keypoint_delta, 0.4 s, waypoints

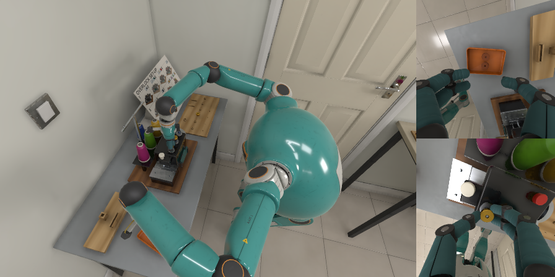R -139 735 596, -1 100 0, -17 0 99, 15, tips 0 -16 145, 12 16 146, -12 16 146. L -176 748 249, -1 100 0, -87 0 50, 50, tips 0 34 131, 12 -33 132, -12 -33 132. Base. Camera 918, 3 75 66, 100 -4 0

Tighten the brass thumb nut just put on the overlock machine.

R498500501488500515511500486t500516493i500489496m500488496 L500500500504500499496500503t500500500i500500500m500500499 B500500500
